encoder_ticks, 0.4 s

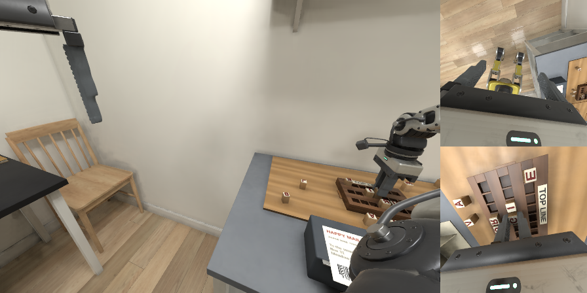R joints 28 130 -78 82 -44 61 -86, 104 -686 64, 0 0 -100, 50 -87 0, 17. L joints 128 10 -76 77 -55 115 -100, 341 5 356, 0 0 -100, 0 -100 0, 110. Torso joints 312. Base. Camera 112 -57 397, 71 -56 -43, -62 -78 0
2371,3522,1155,2983,1551,2741,1070,17,3503,2160,1187,2923,1425,3359,911,110,312,0,0,2048

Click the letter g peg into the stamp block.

2374,3503,1139,2983,1546,2719,1073,9,3503,2158,1187,2921,1424,3359,911,110,312,0,0,2048
